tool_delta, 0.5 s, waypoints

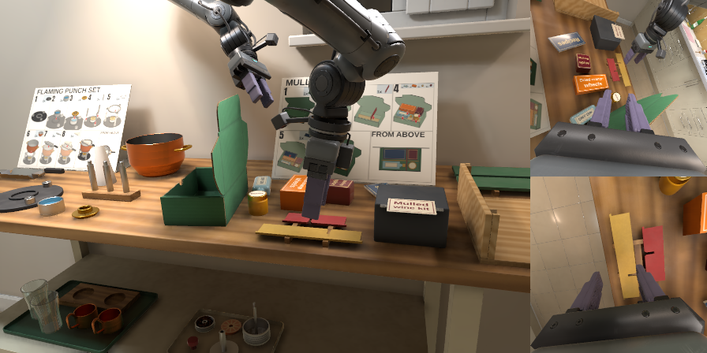R 72 257 640, -18 98 3, 29 3 96, 60. L -13 99 929, 29 63 -72, -65 -42 -63, 28. Base. Camera 336, -2 30 95, 100 6 0

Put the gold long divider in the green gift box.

R500500500500500500500 L552491601482498494500 B500500500
